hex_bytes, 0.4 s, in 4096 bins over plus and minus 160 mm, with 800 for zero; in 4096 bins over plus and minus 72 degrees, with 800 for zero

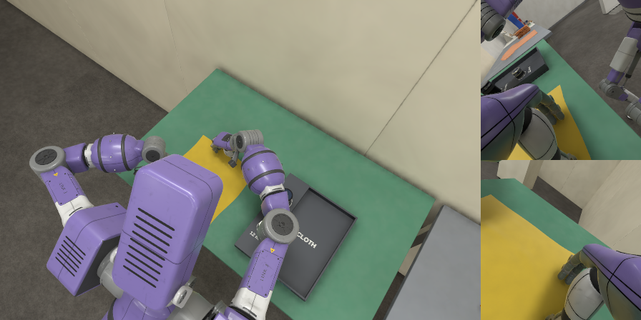R -70 1026 550, 0 100 0, -77 0 64, 58, tips 15 10 124, 21 83 125, 4 83 125, -12 84 122. L -200 1026 386, 0 100 0, -77 0 63, 57, tips 15 -10 125, 21 -83 126, 4 -83 125, -12 -84 122. Base. Camera 1041, -1 89 46, 100 1 0

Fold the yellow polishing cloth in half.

80080180D7FC8027FB77780583C7FF7FF7CB7FC7FF7D07FC8007CF8007FE7FF80B8008008008FA7FF7CE8007FF8317FE8008327FF801831800800800800
